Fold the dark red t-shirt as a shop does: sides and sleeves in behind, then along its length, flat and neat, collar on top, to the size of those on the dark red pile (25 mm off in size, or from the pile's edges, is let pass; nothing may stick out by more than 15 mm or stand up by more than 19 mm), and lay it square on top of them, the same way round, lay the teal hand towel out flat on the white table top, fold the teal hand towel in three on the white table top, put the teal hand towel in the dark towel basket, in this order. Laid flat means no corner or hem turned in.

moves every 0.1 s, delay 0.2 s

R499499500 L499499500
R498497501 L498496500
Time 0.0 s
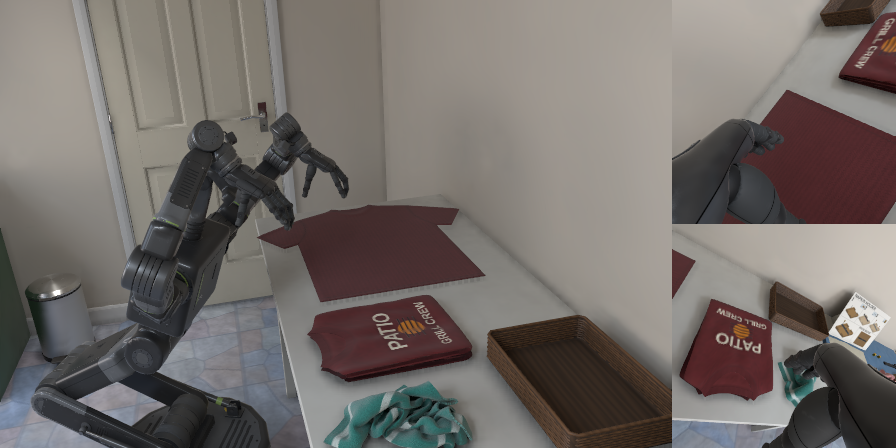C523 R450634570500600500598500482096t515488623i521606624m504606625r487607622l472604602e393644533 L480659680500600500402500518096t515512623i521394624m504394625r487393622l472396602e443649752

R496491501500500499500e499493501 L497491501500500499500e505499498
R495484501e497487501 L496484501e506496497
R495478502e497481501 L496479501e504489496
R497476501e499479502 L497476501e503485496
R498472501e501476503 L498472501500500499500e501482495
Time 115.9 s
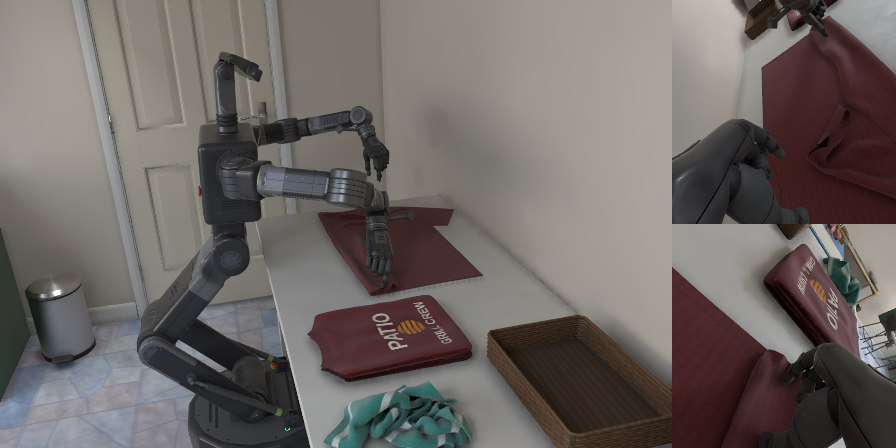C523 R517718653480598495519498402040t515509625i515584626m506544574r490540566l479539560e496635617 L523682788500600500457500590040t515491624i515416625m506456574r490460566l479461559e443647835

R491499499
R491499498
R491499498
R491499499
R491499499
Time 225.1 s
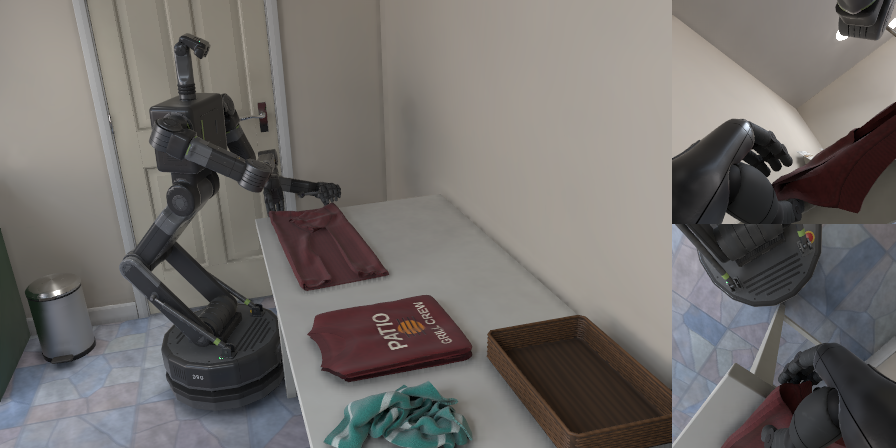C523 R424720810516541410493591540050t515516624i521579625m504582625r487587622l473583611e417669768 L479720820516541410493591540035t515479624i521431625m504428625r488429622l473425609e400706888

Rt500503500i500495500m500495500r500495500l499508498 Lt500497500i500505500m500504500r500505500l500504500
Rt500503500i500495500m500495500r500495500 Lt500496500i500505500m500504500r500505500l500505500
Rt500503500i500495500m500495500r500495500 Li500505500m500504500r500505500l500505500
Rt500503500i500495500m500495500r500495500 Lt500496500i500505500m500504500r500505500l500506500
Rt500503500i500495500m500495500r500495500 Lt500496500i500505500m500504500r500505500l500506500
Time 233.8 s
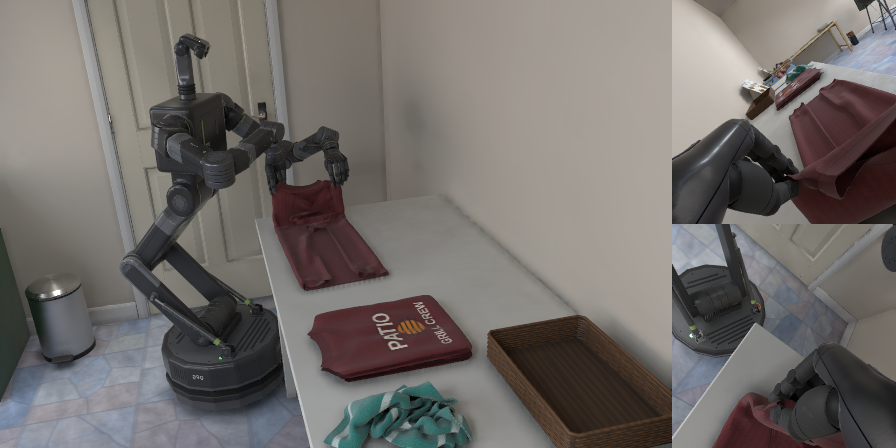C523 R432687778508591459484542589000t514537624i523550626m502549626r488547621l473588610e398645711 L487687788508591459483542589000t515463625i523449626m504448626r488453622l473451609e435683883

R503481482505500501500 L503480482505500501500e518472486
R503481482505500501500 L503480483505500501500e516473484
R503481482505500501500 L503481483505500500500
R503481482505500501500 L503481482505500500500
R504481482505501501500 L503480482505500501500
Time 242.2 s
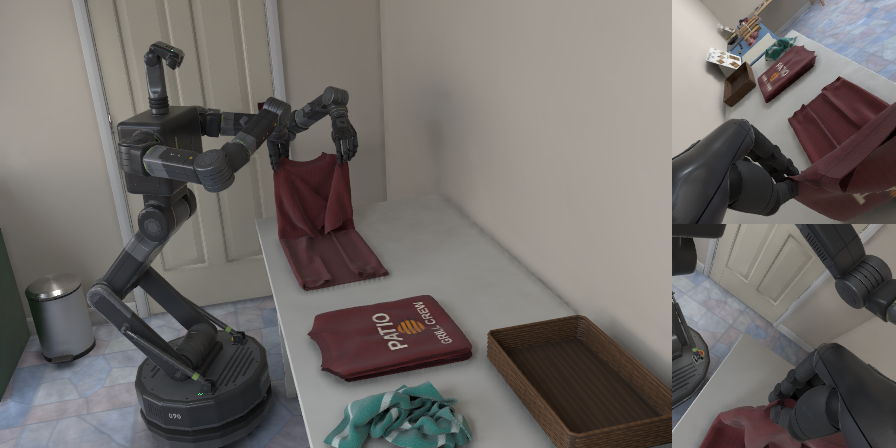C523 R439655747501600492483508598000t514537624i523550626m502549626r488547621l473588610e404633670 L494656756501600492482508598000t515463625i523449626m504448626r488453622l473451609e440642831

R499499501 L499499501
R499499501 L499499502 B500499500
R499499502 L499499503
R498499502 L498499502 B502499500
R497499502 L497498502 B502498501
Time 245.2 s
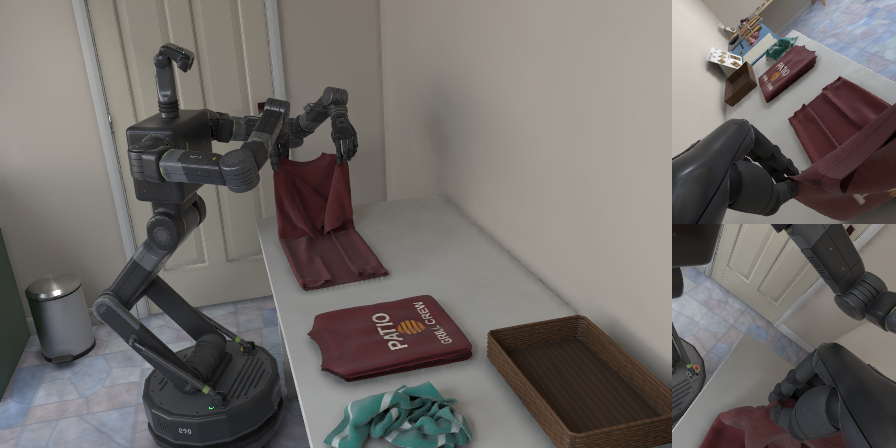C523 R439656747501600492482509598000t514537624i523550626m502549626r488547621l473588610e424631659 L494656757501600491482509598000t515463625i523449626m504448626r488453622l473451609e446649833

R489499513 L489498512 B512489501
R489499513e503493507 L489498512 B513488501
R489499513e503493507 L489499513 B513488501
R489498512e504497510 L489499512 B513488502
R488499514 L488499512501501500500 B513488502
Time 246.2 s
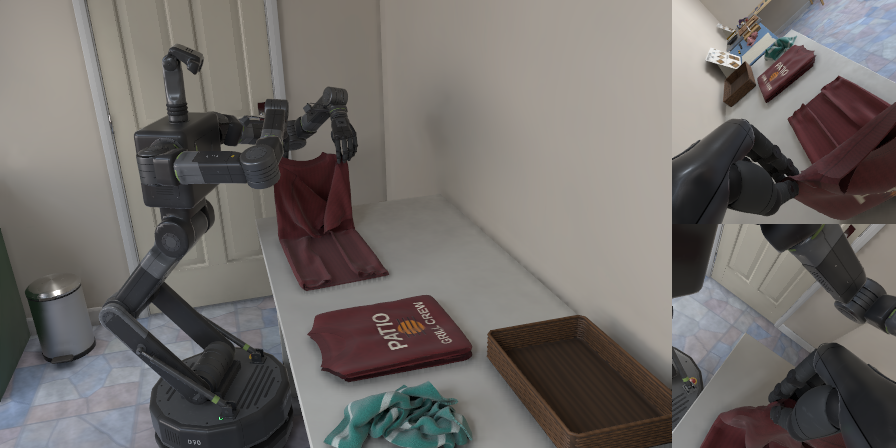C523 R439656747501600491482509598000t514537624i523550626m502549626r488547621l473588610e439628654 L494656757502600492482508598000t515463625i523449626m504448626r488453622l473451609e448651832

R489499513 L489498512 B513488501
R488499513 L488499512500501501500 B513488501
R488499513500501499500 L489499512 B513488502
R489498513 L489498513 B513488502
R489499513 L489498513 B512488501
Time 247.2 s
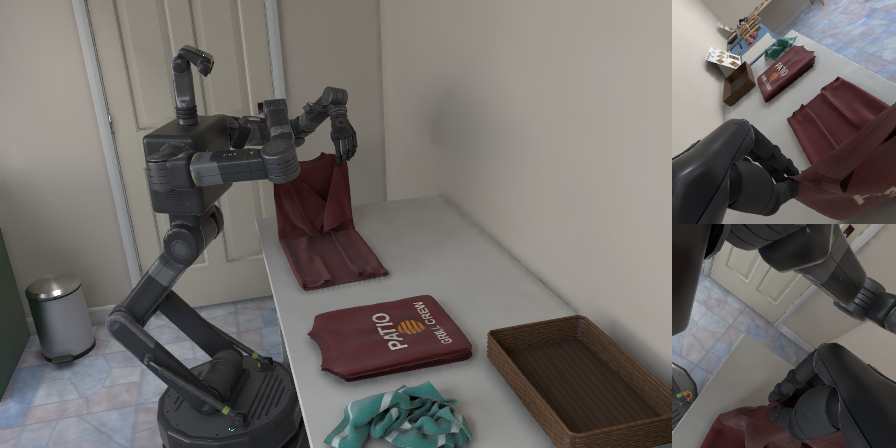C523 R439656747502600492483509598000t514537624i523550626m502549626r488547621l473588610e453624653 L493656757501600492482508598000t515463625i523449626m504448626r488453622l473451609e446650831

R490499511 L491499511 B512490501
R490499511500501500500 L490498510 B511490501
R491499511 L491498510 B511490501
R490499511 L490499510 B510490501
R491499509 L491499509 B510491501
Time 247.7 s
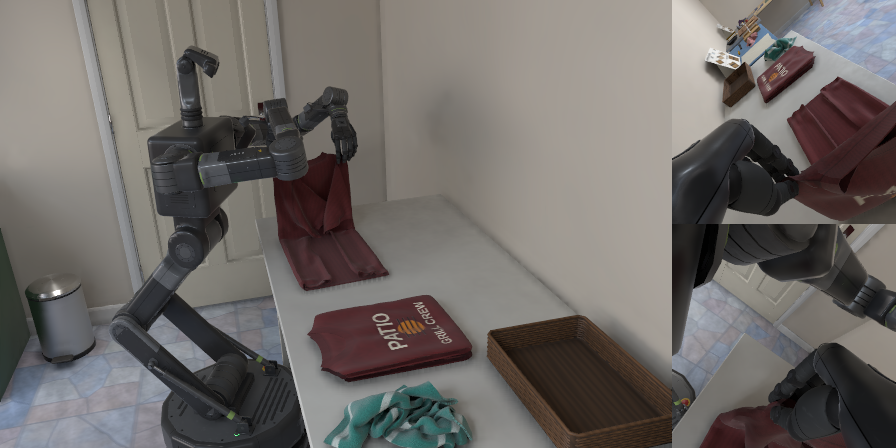C523 R439656747502600491483509598000t514537624i523550626m502549626r488547621l473588610e460622654 L494656757501600492482508598000t515463625i523449626m504448626r488453622l473451609e444648831

R491499510 L491499510 B510491501
R492499510e499494513 L492498509 B510491501
R492499509 L493499508 B509491501
R492499508 L493498508500501500500 B508492501
R492499507 L492499508 B508493501
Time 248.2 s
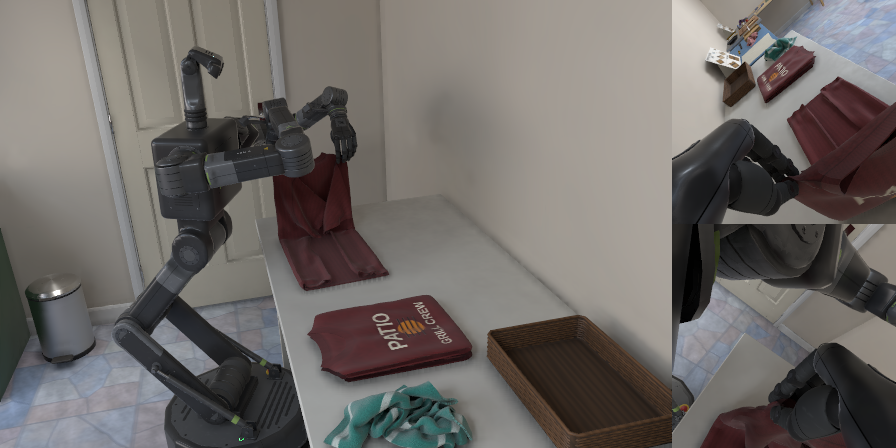C523 R439656747502600491483509598000t514537624i523550626m502549626r488547621l473588610e463621654 L493656757501600492482508598000t515463625i523449626m504448626r488453622l473451609e441645830

R493499507 L493499507 B508493501
R494499508 L494499507 B507493501
R494499507 L494498506 B507493501
R494499505 L494499505 B506494501
R495499505 L495499505 B506495500
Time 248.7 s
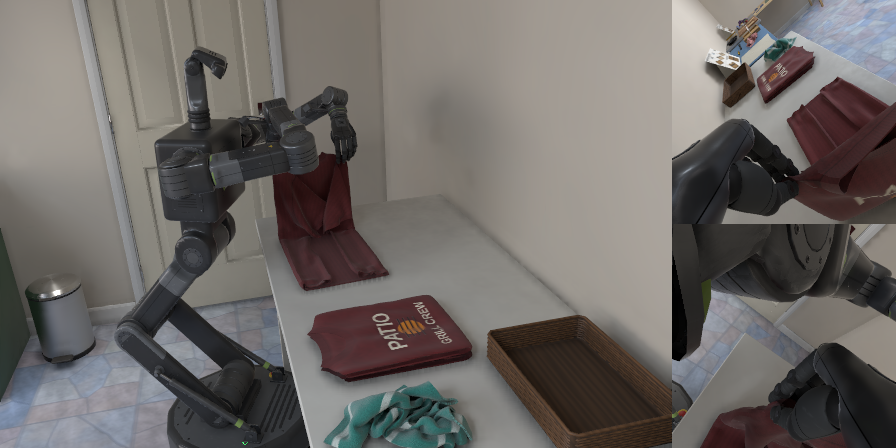C523 R438656747502600491482509598000t514537624i523550626m502549626r488547621l473588610e467620654 L493656757501600492483508598000t515463625i523449626m504448626r488453622l473451609e438642829

R495499505500501500500 L495499505 B505495500
R495499505 L496498505 B505495501
R496499503 L496499503 B504496501
R497499502 L497499502 B504497500
R497499503 L497499502 B503497500
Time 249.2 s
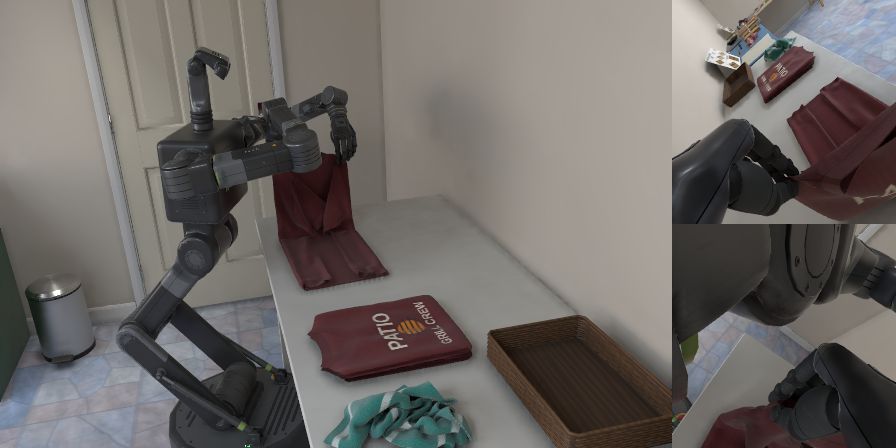C523 R438656747502600491483509598000t514537624i523550626m502549626r488547621l473588610e468619655 L493656757501600492482508598000t515463625i523449626m504448626r488453622l473451609e435637828

R497499503 L498499502 B503497500
R498499501 L498498501
R498499500 B502499500
L499499500
R499499500
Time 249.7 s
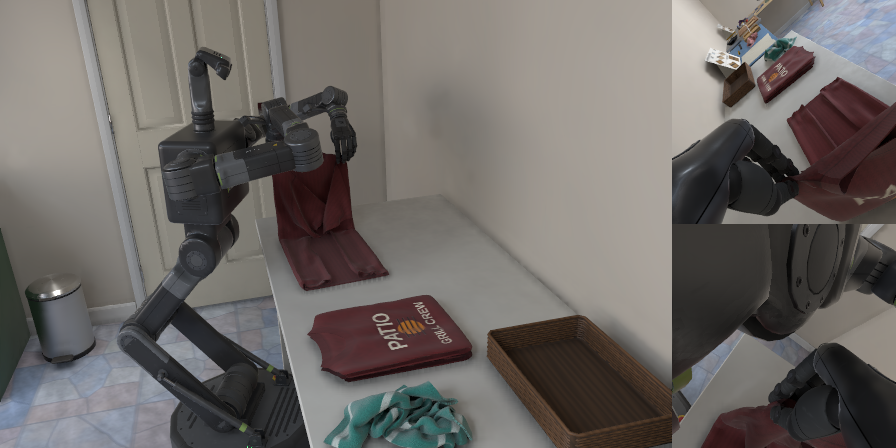C523 R438655747502600491483509598000t514537624i523550626m502549626r488547621l473588610e470618655 L493656757501600492482508598000t515463625i523449626m504448626r488453622l473451609e434634828

hold
hold
hold
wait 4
R500496496501500500500e500496497 L501495496501500500500
R501491493502500500500e500491492 L502491493502500500500
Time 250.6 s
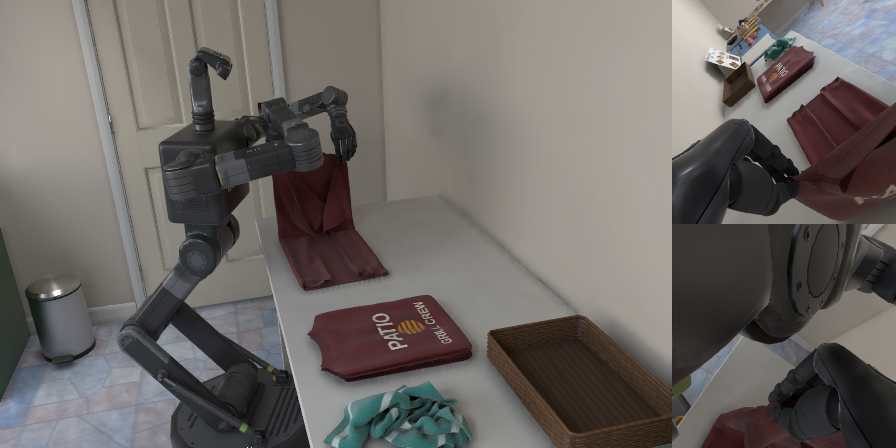C523 R438655747502600491483509598000t514537624i523550626m502549626r488547621l473588610e470618655 L493656757501600492482508598000t515463625i523449626m504448626r488453622l473451609e433634828

R503487488503500500500e500485486 L503486489503500500500
R504484484504499501500 L504483486503500501500
R505483480504499501500e498481473 L505482482504499501500
R505483479505499501500e496477471 L506483480505499501500
R506484478505500501500e496483469 L506484479506500500500
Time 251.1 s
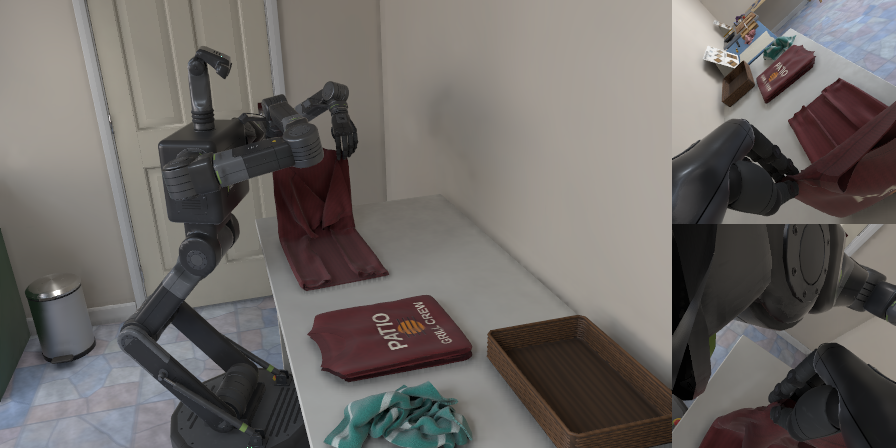C523 R439651744501600495483505598000t514537624i523550626m502549626r488547621l473588610e470614649 L494651753500600495482505598000t515463625i523449626m504448626r488453622l473451609e442640824

R505488478505499501500e500503471 L505487479506500500500
R505494477505499501500 L505493479505499500500
R505498477505499501500 L505497479505499501500
R505502477505500501500 L505502478505500501500
R504505476505500501500 L505505477505500500500
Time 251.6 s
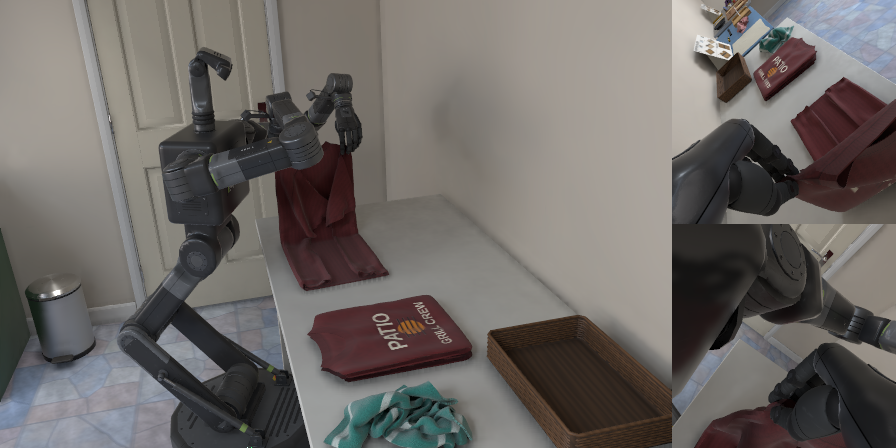C523 R443645733499600504481496598000t514538624i523550626m502549626r488547621l473588610e469611633 L498645744499600504481495598000t515463625i523449626m504448626r488453622l473451609e460643812

R504509475505499501500 L504508476505499500500
R504511475505499501500 L504510476505499501500
R505512475505500501500 L504512476505500501500
R505513476505500501500 L504512477505500500500
R504513477505499501500 L504512478505500500500
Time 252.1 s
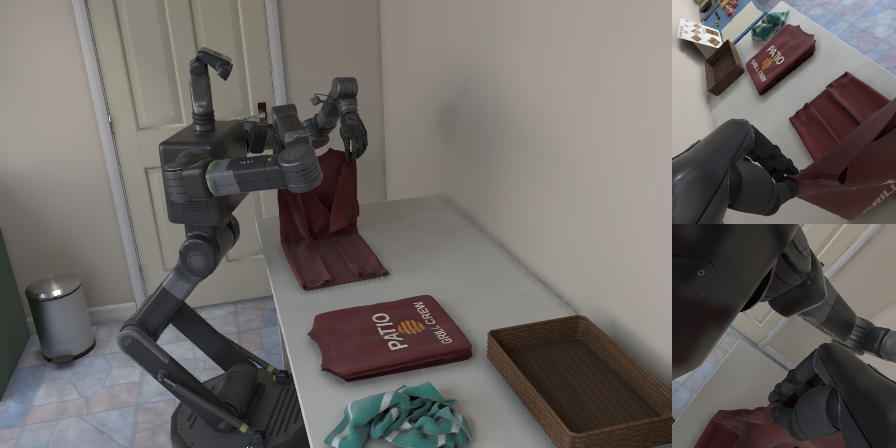C523 R446649720497599515480485597000t514538624i523551626m502549626r488547621l473588610e467624613 L501649731497599514480485597000t515463625i523449626m504448626r488453622l473451609e473644800

R503513478504499501500 L503512479505499501500
R503513478504500501500 L503513479505499501500e510498485
R504514479505500501500 L503514480505500500500e508493488
R504515479505500501500 L504514481504500500500e508496487
R503515480504499501500 L503515481504500501500e508501484
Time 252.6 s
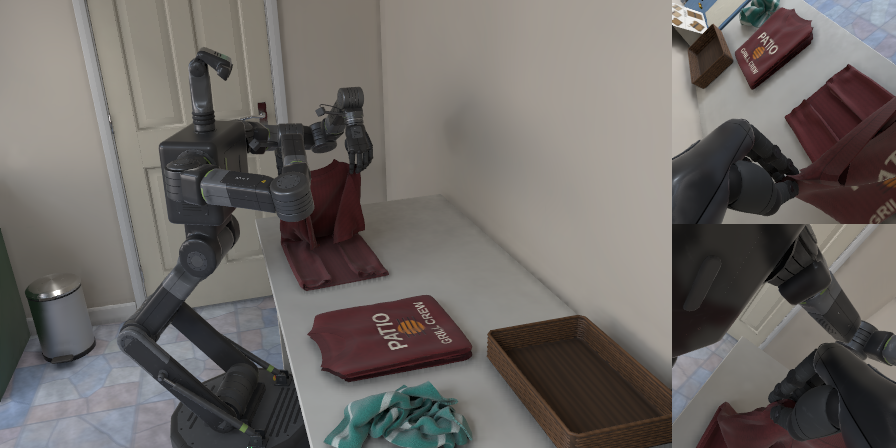C523 R449655710495597522480477595000t514538624i523551626m502549626r488547621l473588610e462634601 L504655721495597523480477595000t515463625i523449626m504448626r488453622l473451609e478645792

R503516480504499501500 L503517481505499501500
R504517481505500500500 L503516482505499500500
R503519481505500501500 L503518482504500500500
R503518481504500501500 L503518482504500501500
R503517482504500501500 L503517483504500501500
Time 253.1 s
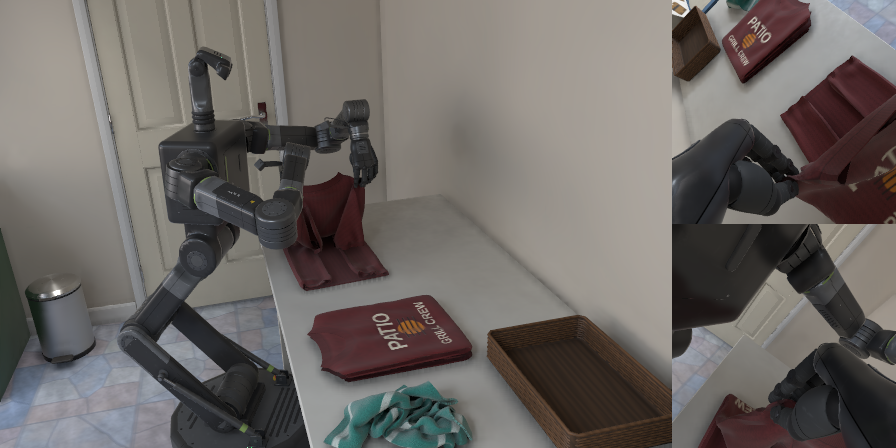C523 R452664700493595531480469593000t514538624i523551626m502549626r488547621l473588610e452646589 L506664712493595531479468593000t515463625i523449626m504448626r488453622l473451609e482645784

R504518482505499501500 L503518483505500500500
R504518482505499500500 L503518483505499500500
R503518482504500500500 L503517482505499501500
R503518482504500501500 L503517482504500501500
R504517482504500501500e478509489 L504516483504500500500
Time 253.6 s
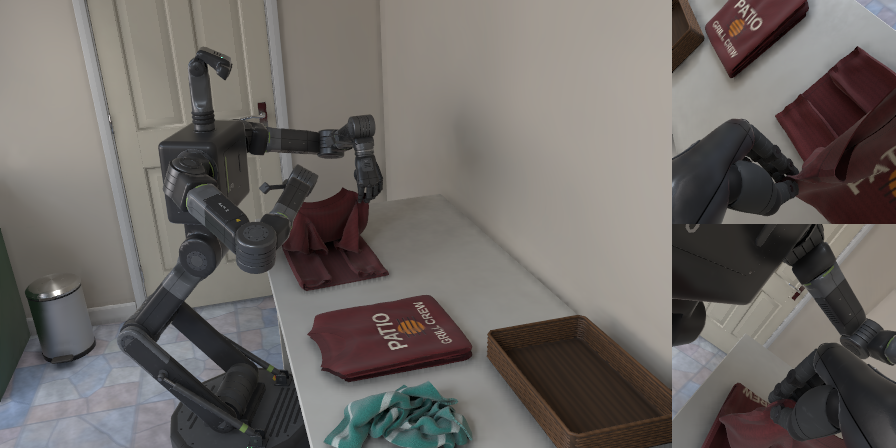C523 R454674690491592539480460590000t514538624i523551626m502549626r488547621l473588610e440656580 L509674703491592539480460589000t515463625i523449626m504448626r488453622l473451609e486647774

R504517482504500501500e479508490 L503517483504500500500
R503517482504499501500e481508492 L504517483504500500500
R503518482505499501500e481509493 L503517483504499501500
R504517482505500501500 L503516483504499501500
R504517482504500501500 L503516483504500501500
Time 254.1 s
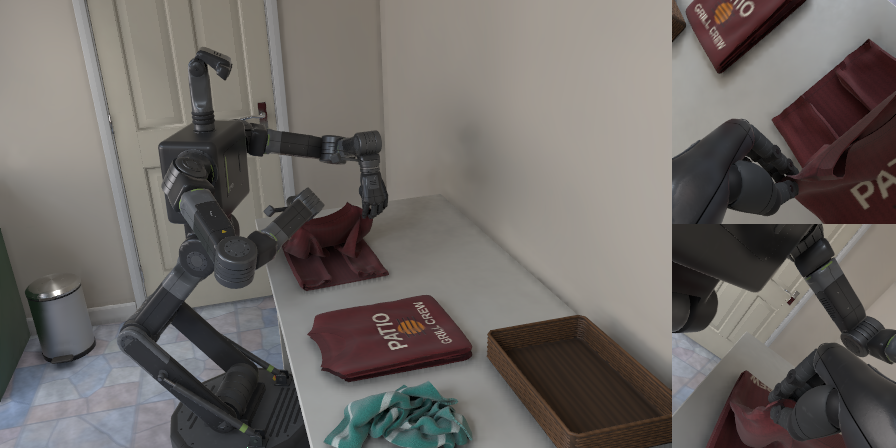C523 R457684680489588546480452586000t514538624i523551626m502549626r488547621l473588610e426662574 L512684693489588547480452585000t515463625i523449626m504448626r488453622l473451609e488650760

R504517482504499501500 L504517484504500500500
R503517483504499501500 L504517484504500500500
R504517483504500501500 L503517484504500501500
R504518483504500501500 L503517483504500501500
R504517483504500501500 L503517484504500500500
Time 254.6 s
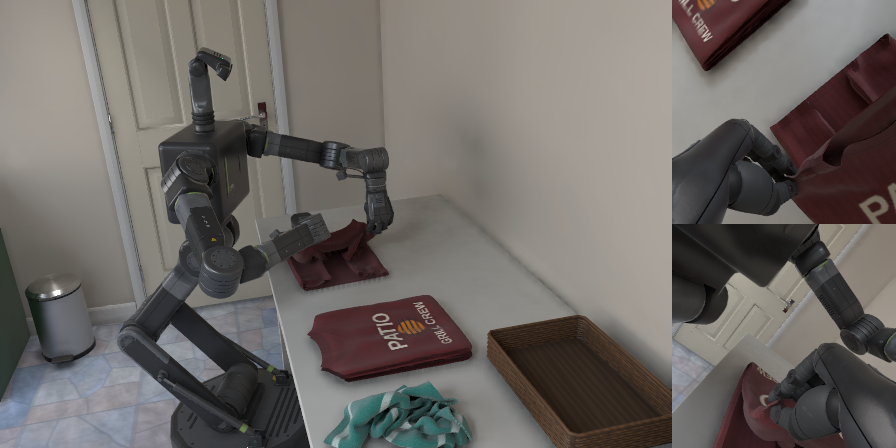C523 R459693671487584553480445581000t514538624i523551626m502549626r488547621l473588610e420665572 L514693685487584553480446582000t515462625i523449626m504448626r488453622l473451609e489651750

R503517483504499501500 L504517484504499500500
R503517483504499501500 L504517484504499500500
R503516485504500500500 L503515485504500501500
R503514487503500500500 L502513488503500500500
R502510491 L502510491502500500500e496496482
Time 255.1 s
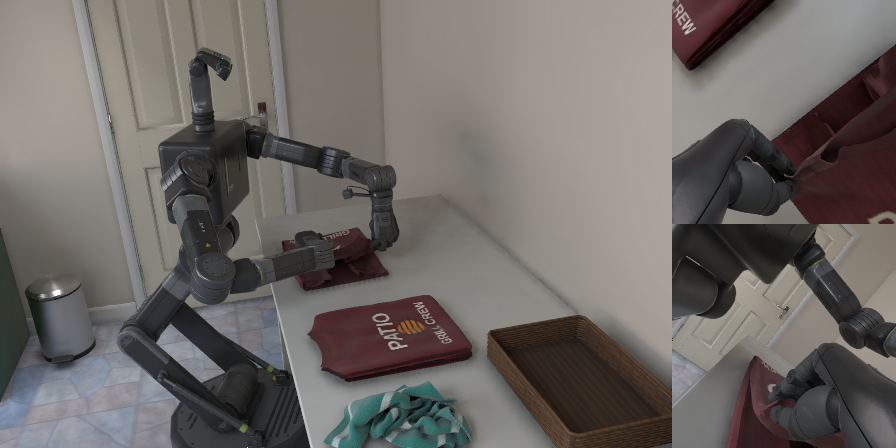C523 R461702662485579560481439577000t514538624i523551626m502549626r488547621l473588610e415669572 L516702676485579559481439577000t515462625i523449626m504448626r488453622l473451609e487653736

R501506494501500501500 L501507494502500500500e497494487
R500503498
R500501500500500500500
hold
hold
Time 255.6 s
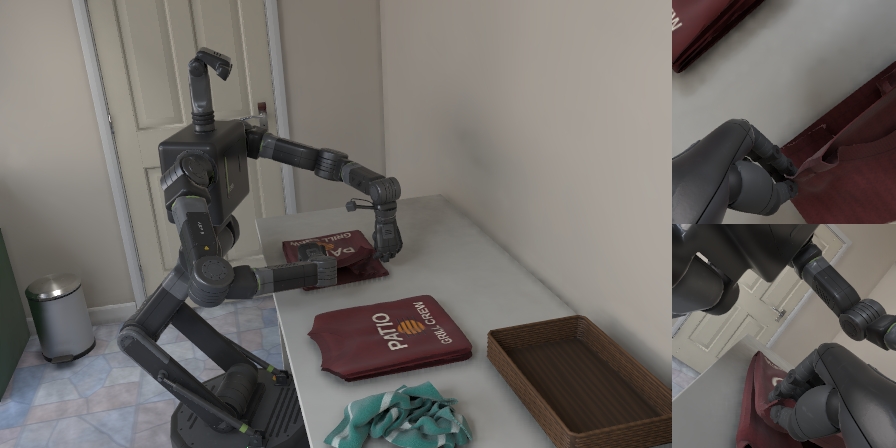C523 R463707657484576563482435574000t514538624i523551626m502549626r488547621l473588610e413671573 L517707672484576563481435574000t514462625i523449626m504448626r488453622l473451609e486651727

hold
hold
L500499500
hold
hold
hold
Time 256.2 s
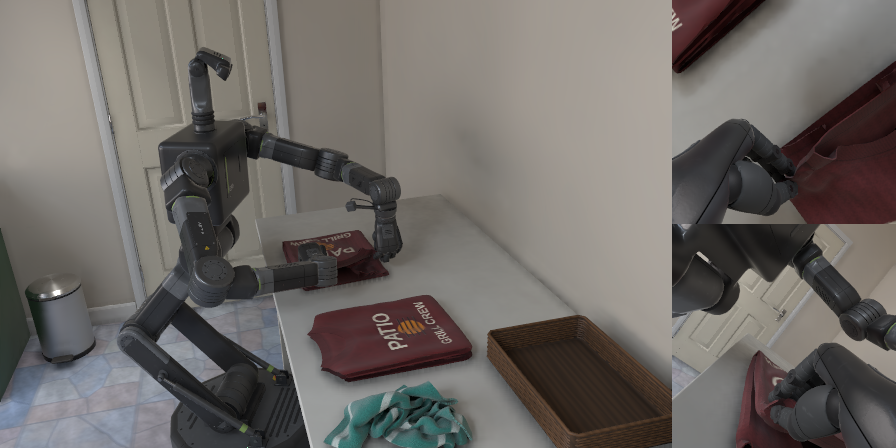C523 R463707657484577562482436574000t514538624i523551626m502549626r488547621l473588610e413671573 L517707672484576563481435574000t514462625i523449626m504448626r488453622l473451609e486651727

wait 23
R499500499501500500500 L499500500
R499501497 L499502498e500496495
R500503495501500500500 L499504495501500501500e498494489
R500504493502500500500 L500504493502500501500e495494484
R500506491503500501500 L500505491502500500500
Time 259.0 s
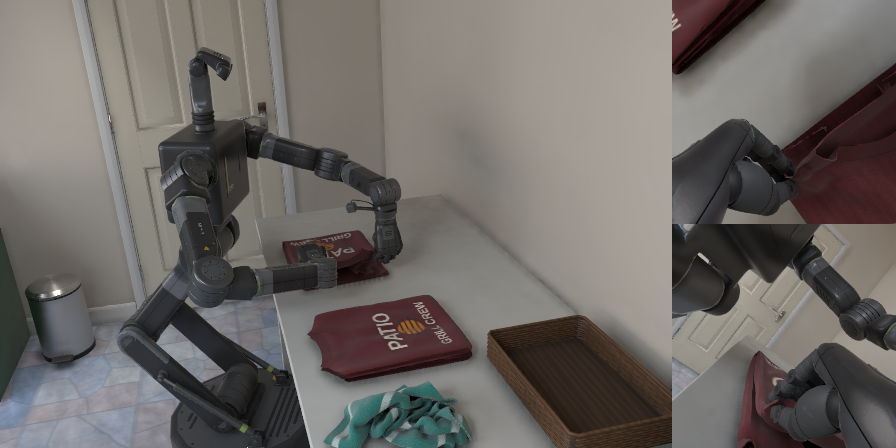C523 R463708656484576563482435574000t514538624i523551626m502549626r488547621l473588610e413671573 L517708671484576563482435574000t514462625i523449626m504448626r488453622l473451609e485651727

R500506490503500501500 L500506491502500500500
R500506491502499500500 L500506492502500500500
R500505493502499500500 L500505493502500500500
R500504495e501499500 L500503495
R499502497 L499502497501500500500
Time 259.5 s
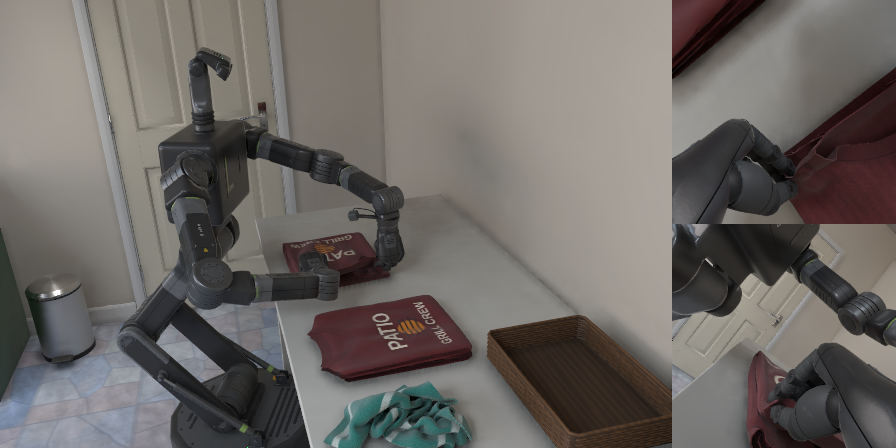C523 R463711651483573567482431570000t514538624i523551626m502549626r488547621l473588610e412673574 L518711666483573566482432571000t514462625i523449626m504448626r488453622l473451609e482649717

R500500498500500500500 L499501499
R499500500
hold
hold
hold
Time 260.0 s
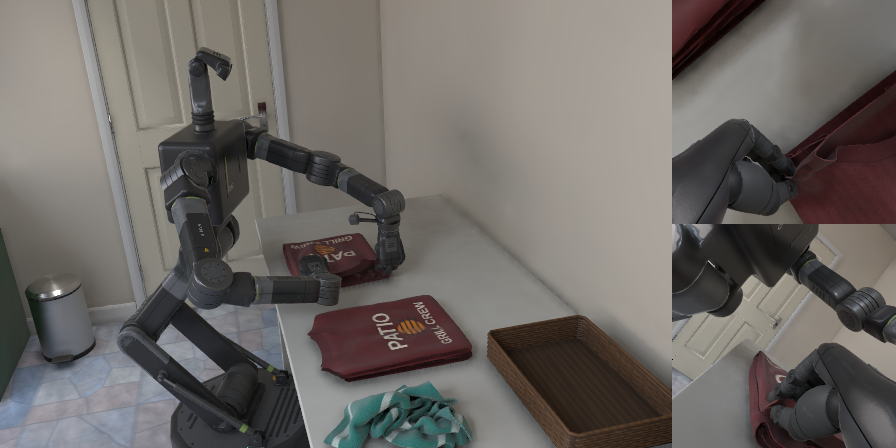C523 R463712650483572568482430569000t514538624i523551626m502549626r488547621l473588610e412673574 L518713665483572567482431570000t514462625i523449626m504448626r488453622l473451609e480649711

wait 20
R499496503 L499496503
R499493505499500500500 L498493504499500500500
R499490506497500500500 L498489506498499500500
R498487507497500500500 L498486508497499499500
R497483509497500499500 L498483509496499499500e513493523
R497481509496500499500 L497482509496500499500e512488523
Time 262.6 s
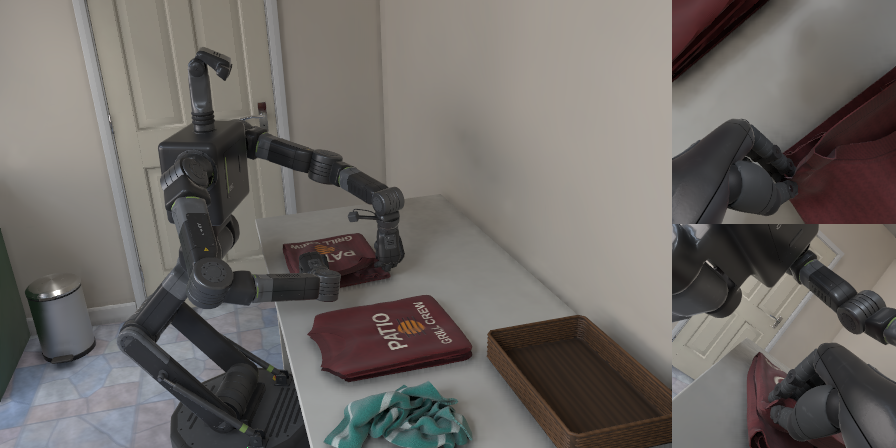C523 R463710651483573566482431571000t514538624i523551626m502549626r488547621l473588610e412672573 L518710666483573566482432571000t514462625i523449626m504448626r488453622l473451609e482649715

R498481508496499499500 L497481509497499499500e510488520
R498481506496499499500 L497480508496499500500
R499480505497500499500 L498480507496499500500
R499479504496500499500 L499479507496500499500
R499480503496499499500 L498480506497500499500
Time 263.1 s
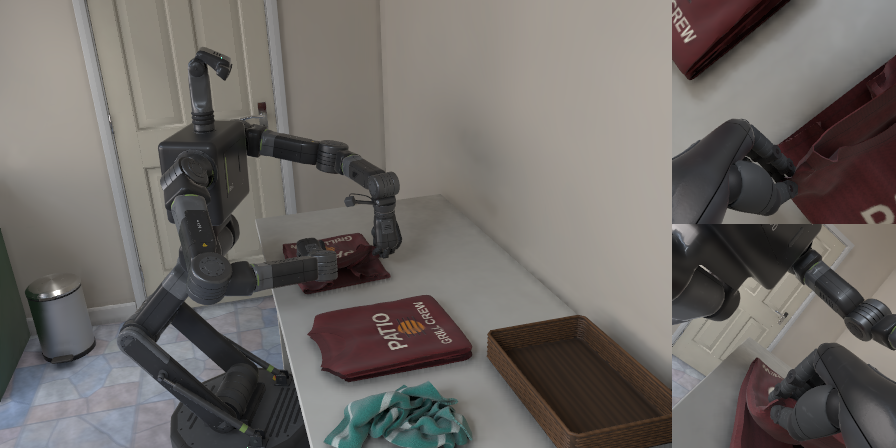C523 R462702654483577561480437575000t514538624i523551626m502549626r488547621l473588610e413668571 L516702669484578561480437575000t514462625i523449626m504448626r488453622l473451609e487644728

R499480502496500499500 L499480505497499499500
R500479501497500499500e503487495 L499479504496499500500
R500481499497500500500 L500481503496500500500
R500491498499500500500 L501491501499500500500
R500503497501500500500 L500503499502500500500
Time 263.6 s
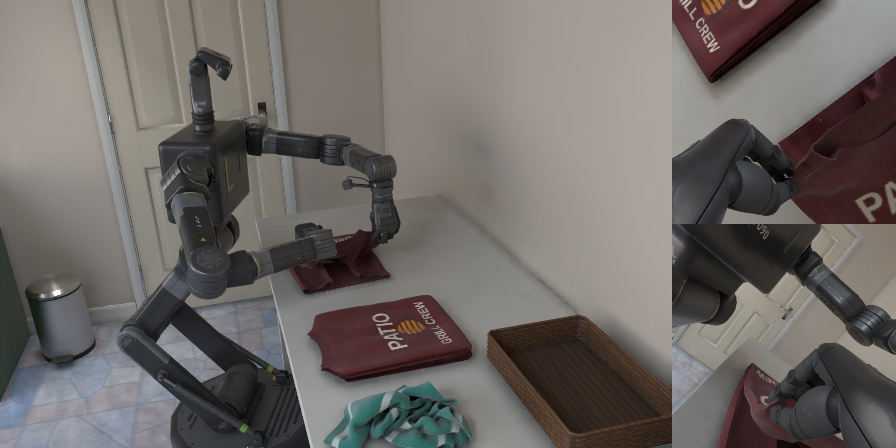C523 R462692655485582556478442579000t514538624i523551626m502549626r488547621l473588610e414662569 L516692671484582556478442579000t514462625i523449626m504448626r488453622l473451609e490641735

R501514495503500501500 L500513496503500500500
R501519494503500501500 L501519495503500501500
R501522494503500501500 L501522494503500501500
R501522495502500500500 L500523494
R500521494502500500500 L500520493502500500500
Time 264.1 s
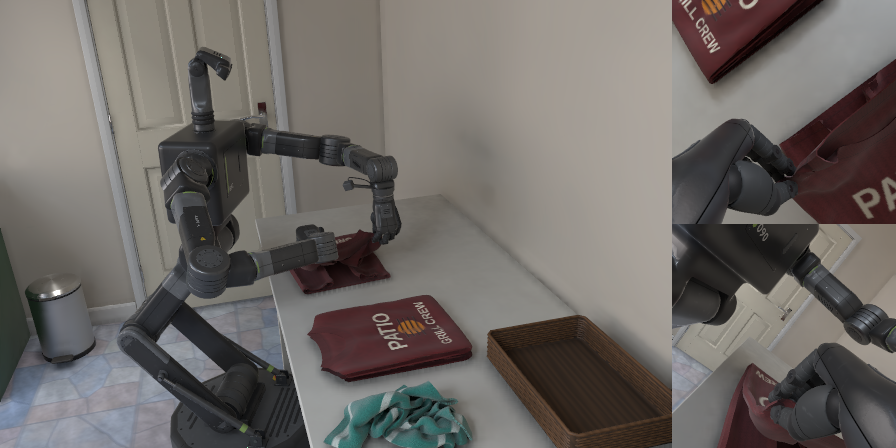C523 R463694653484580557479441578000t514538624i523551626m502549626r488547621l473588610e414663569 L517694670484580557478441578000t514462625i523449626m504448626r488453622l473451609e489642732

R500519494503500500500 L501518494503500500500
R500517493503500501500 L500517493503500500500
R501516493503500501500 L500517493503501501500
R501515493 L501515493503501501500
R500513494502500500500e502503502 L501513494502500500500
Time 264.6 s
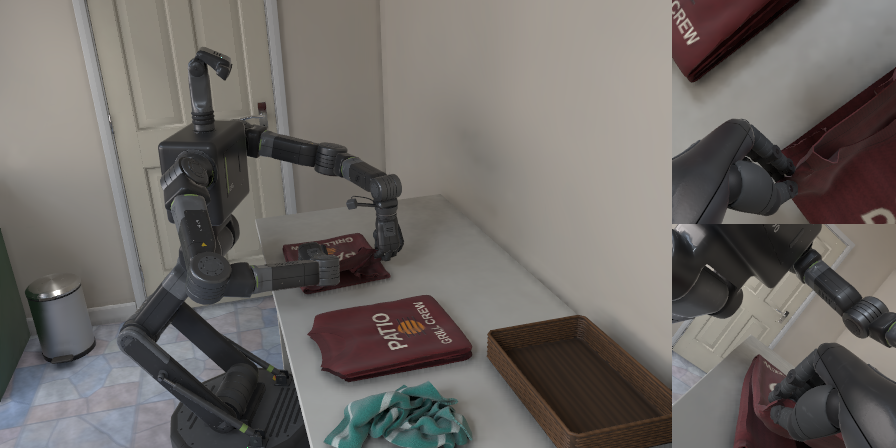C523 R464705649483577561480436574000t514538624i523551626m502549626r488547621l473588610e412668571 L518705666483577561479436574000t514462625i523449626m504448626r488453622l473451609e485646722

R500509495 L500509496502500500500
R500506497501500500500 L499506498
hold
hold
hold
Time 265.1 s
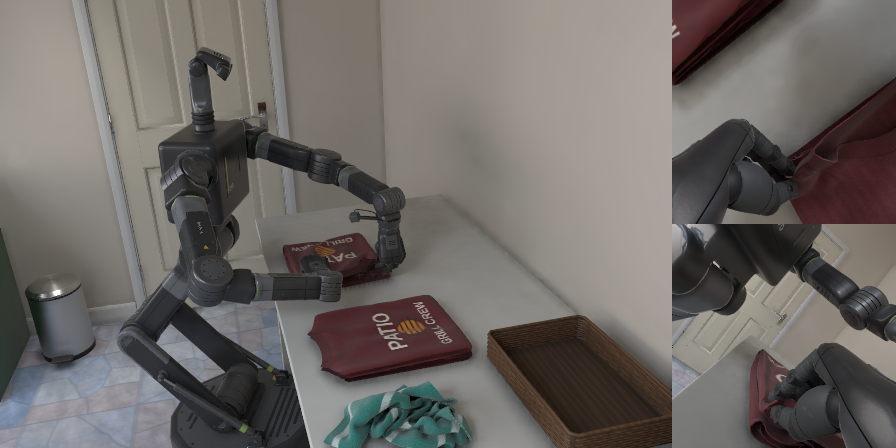C523 R464712646483574564480433572000t514538624i523551626m502549626r488547621l473588610e413670573 L518712663482574565481433572000t514462625i523449626m504448626r488453622l473451609e480648712

hold
hold
Rt504528487i496483492m503492495r500502500l500499500 Lt504471487i496517492m500508495r500498500l499498501
Rt503512495i498499499m502501498r499506500l499496501 Lt502487494i498501499m500498498r499490501l498491501
Rt502494499i499511500m502517501r498521502l502485500 Lt501506499i499487501m500491498r500485500l499485501
Rt501487501i499512499m501514500r499517501l502487499 Lt501513500i498485500m500486499r500485500l500483500
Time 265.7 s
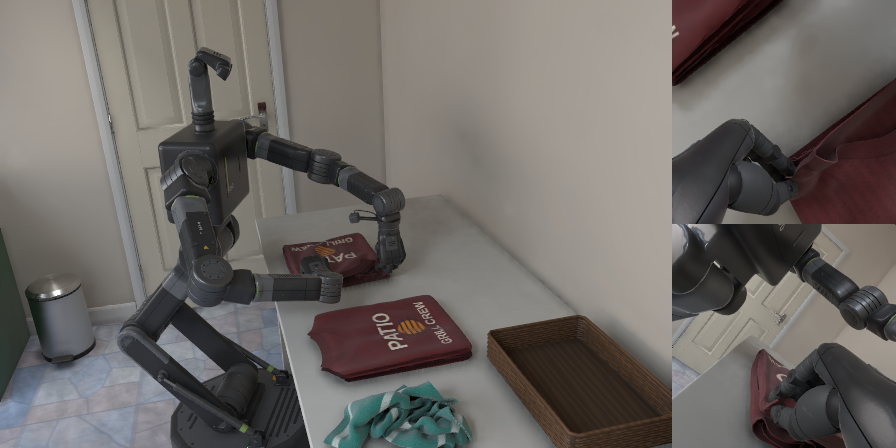C523 R464712646483575564480433572000t514538624i522551626m502550626r488547621l472586610e413670573 L518712663482574565481433572000t514462625i523449626m504448626r488452622l472450609e480648712

Rt501484501i499516499m501513499r499513500l502487498 Lt501516501i498484500m500486500r501491499l501489500
Rt500489501i499511499m501507498r500506499l500497499 Lt500510501i499491499r500492500l501493499
Rt500496500i500505500m500504499r501504499l499500499 Li500497499m500497500r500495500l501496499
hold
Rt500501500 Lt500499500
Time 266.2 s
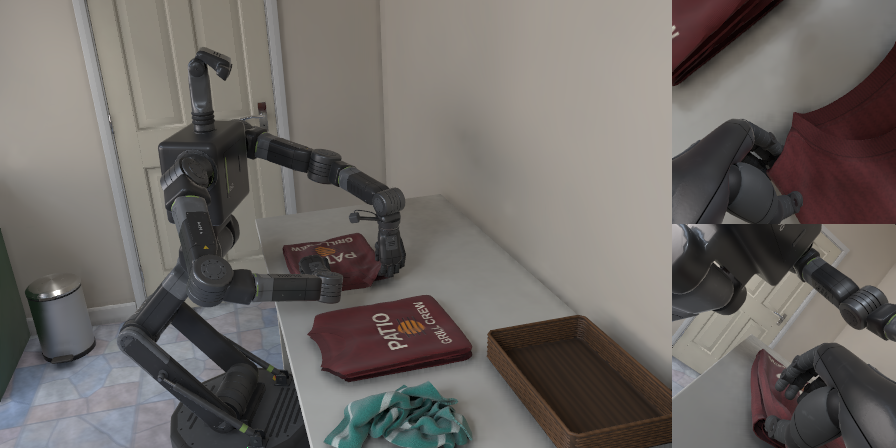C523 R464712646483575564480433572029t515525624i521569625m504567625r486567622l473570610e413670573 L518712663482574565481433572029t515475624i521431626m504431625r488434622l472431609e480648712

Ri500499500 Lt500499500
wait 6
R500499499 L500499499
R500499497500499501500 L501498497499500499500
R501498493 L501497494497500498500
R501497491499500500500 L501495491496500498500
R502495488497500499500 L502494489495500499500
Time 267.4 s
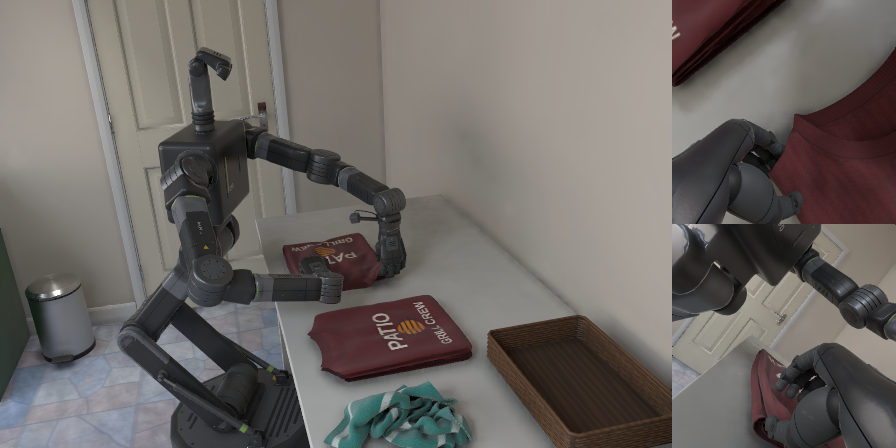C523 R464712645482574564480433572028t515525624i521568625m504568625r487568621l472571609e413670573 L519712662482575564480433572028t515475624i521431625m504432625r488431622l473429609e480647711

R502493486497500499500 L502493487494500499500
R502492487497500499500 L501493489494500499500
R502492491496500499500 L501492491494500498500
R501491496495500499500 L501491495493499498500
R501490499495500498500 L500490499493498498500
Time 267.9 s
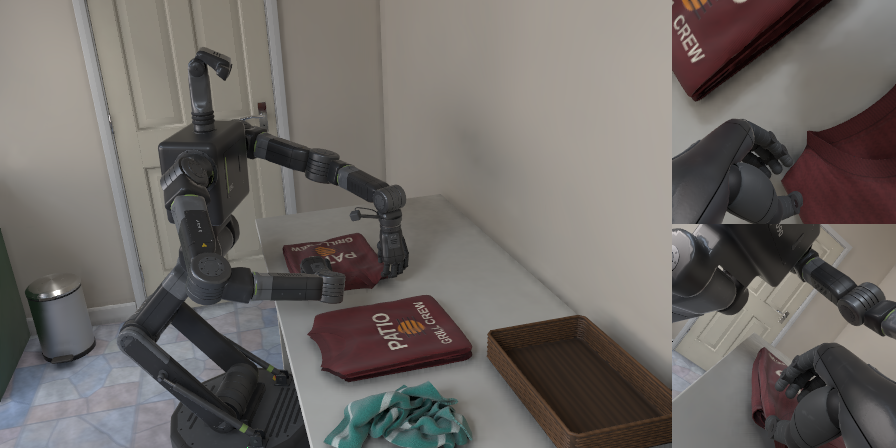C523 R466710638483577562480436574028t515525624i521568625m504568625r487568621l472571609e413668571 L520709656484580557479440577028t515475624i521431625m504432625r488431622l473429609e479646709

R500489500494500498500 L499489501493497498500e512498522
R500488501493500498500 L498488502493497498500e512496521
R500486501492500498500 L498486502493497498500e510495522
R500484501493500498500 L498484501493497498500e508495520
R499485501494500499500 L498485501493497498500e508493518
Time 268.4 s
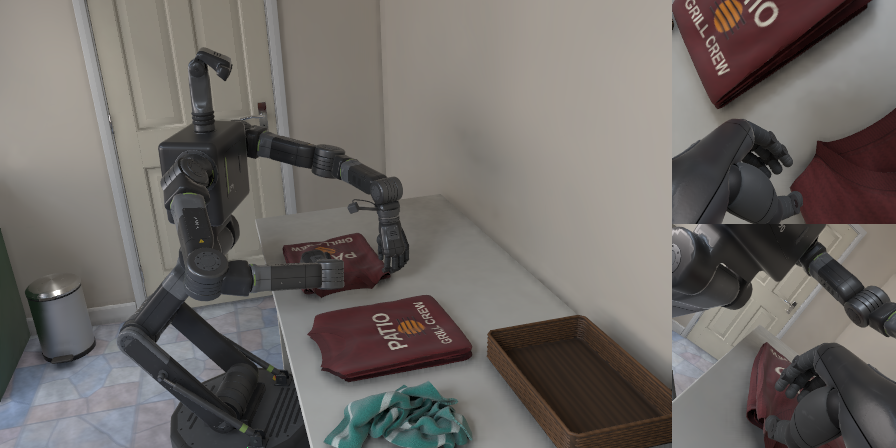C523 R467704636485584552478446581028t515525624i521568625m504568625r487568621l472571609e412662568 L520704654486588545473452584028t515475624i521431625m504432625r488431622l473429609e485645722

R499486501494500499500 L497487502494497499500e507493515
R500489501495500499500 L498489502496498499500
R500492502497500499500 L498491501497499499500
hold
hold
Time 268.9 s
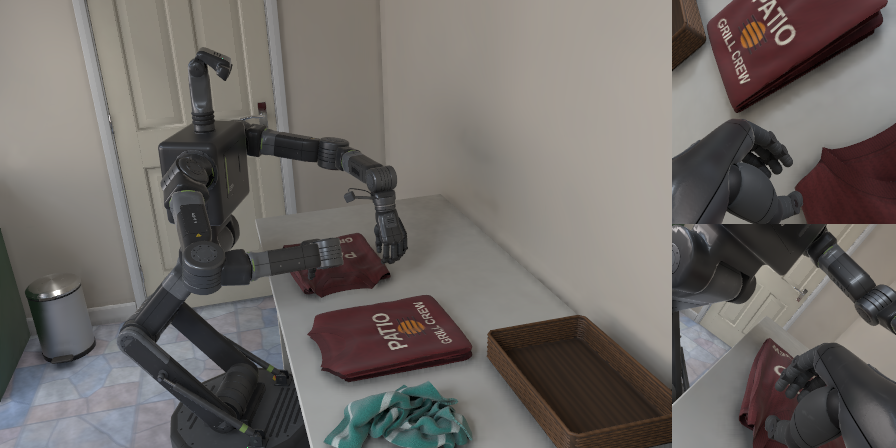C523 R467698636488589543477455586028t515525624i521568625m504568625r487568621l472571609e412659566 L520698654487592536468461586028t515475624i521431625m504432625r488431622l473429609e488642729

hold
R499497504499500500500t500494500i500506500m500506500r500506500l500506500 L498497505499498500500t500506500i500495500m500494500r500494500l500494500
R499495507498500499500t500489500i500512500m500512500r500512500l501509500 L497494509498495499500t500512500i500489500m500489500r500490500l500489500
R498492511496501499500t500484500i500516500m500515500r500513501l500516500 L495491514497492498500t500516500i500484500m500485501r500488500l500485501
R498490514495501499500t500482500i500517500m500517500r500515501l500514500 L493488517496490497500t500518500i500483500m500483501r500486500l500487500
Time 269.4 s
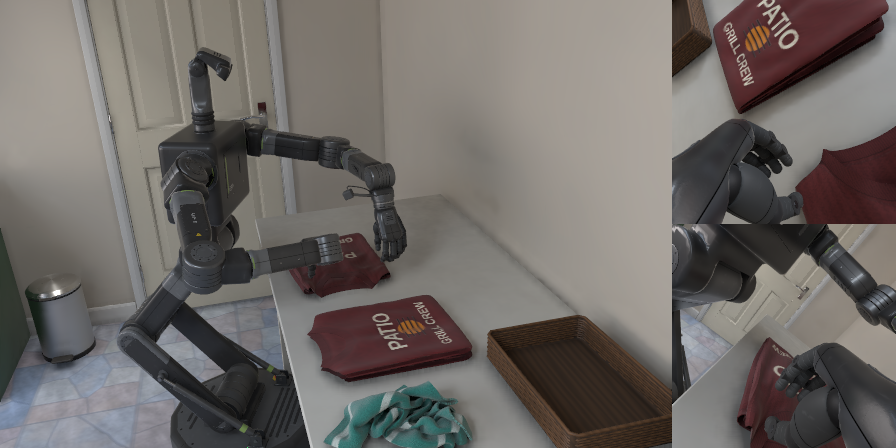C523 R467697637488590542476456587034t515523624i521571625m504571625r487572621l472574609e412658566 L519697654487593534466463587034t515477624i521429625m504429625r488428622l473426609e488642730

R498489516494501499500t500482500i500517500m500518500r500516500l500514498 L492487520495488497500t500518500i500482500m500482500r500484500l500488498
R498489518494501498500t500483500i500517500m500518500r500517499l500512496 L491486523494486496500t500517500i500483500m500482500r500480500l500488495
R498489519493502498500t500485499i500516499m500516500r500518499l500514494e508493500 L490487524494485496500t500516498i500485498m500483499r500481499l500486494
R499490518493502498500t500490498e509493501 L489488524494485497500
R499492518493502498500m500505500r500507500e511495502 L489490525494485497500r500494499l500494497
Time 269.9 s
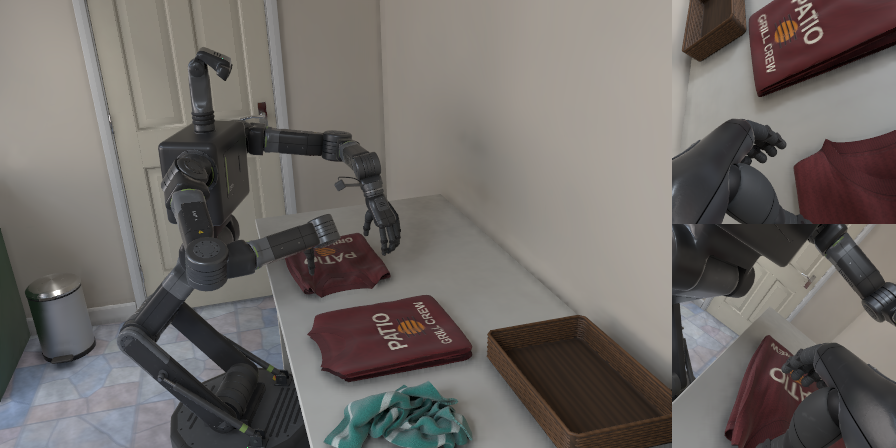C523 R466693644491594533477466591089t515495625i521599626m504599625r487597622l472596606e415656566 L515691663487596523446474580089t515505625i521400626m504402626r487403622l472404606e491641747

R499494518493502498500t500498499 L489492525494485497500i500498500
R499495517494501499500 L488496526495485497500r500499500e497498529
R500496516495501499500 L488497526496485497500e496497526
R499498516495501499500 L487498526498485497500e495501523
R499499516496501499500 L487499525499484497500e495503519
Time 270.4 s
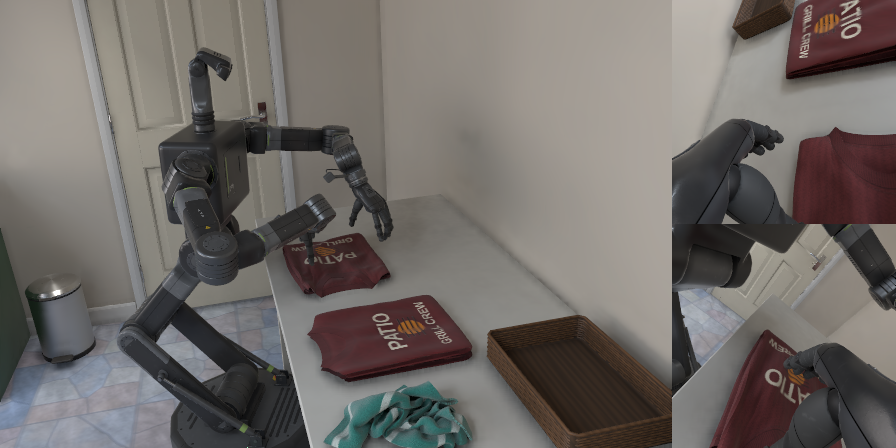C523 R466690652495598522479478595096t515488623i521604625m504606625r487607622l473603603e420654568 L510688675489599510425486564096t515512623i521394624m504394625r487393621l472396603e490641764

R500499515497501499500 L487499525499484497500
R500499515497501499500 L487501526499484497500
R501500514497501499500 L486501526500484498500
R501500514497500499500 L485501527500484498500
R500501514496500499500 L485502527500484497500
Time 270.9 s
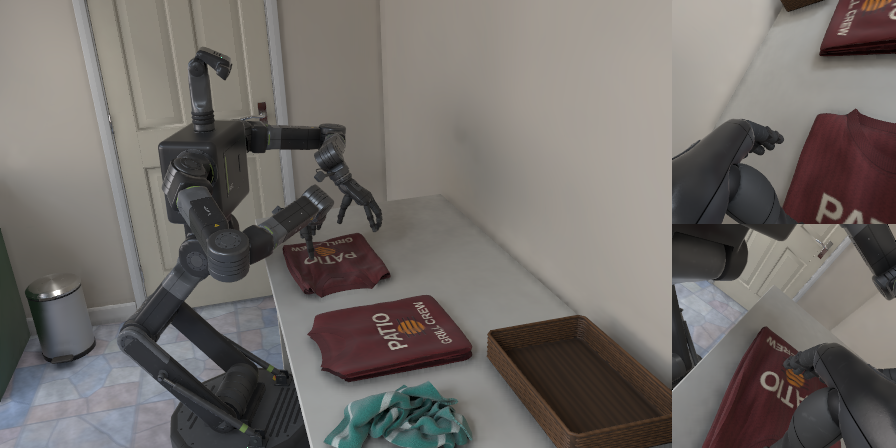C523 R466690660497599515480485597096t515488623i521604625m504606625r487607622l472603603e426654571 L503688688493600504409492540096t515512623i521394624m504394625r487393621l472396603e487642775

R500501514496501499500 L485503527499484497500
R501502514497501499500 L484504527499484497500
R501502513497501500500 L484505527500484497500e495505511
R501503513497500500500 L484506527500484497500e495504510
R502504512497500499500 L484507527500485498500
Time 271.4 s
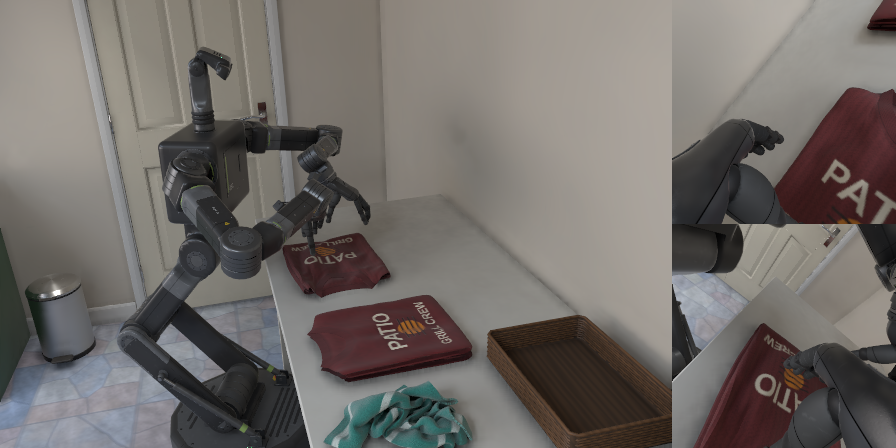C523 R467691666498600509481491598096t515488623i521604625m504606625r487607622l472603603e433655575 L495690702498600501401497512096t515512623i521394624m504394625r487393621l472396603e483645782

R502505511497501499500 L485507525500486498500
R502504509497501499500 L487507522500488498500e496502507
R501503506 L489506516500491498500e499497505
R500502504499500500500 L493504512500493499500e499497503
R499501502 L496502506e500498501
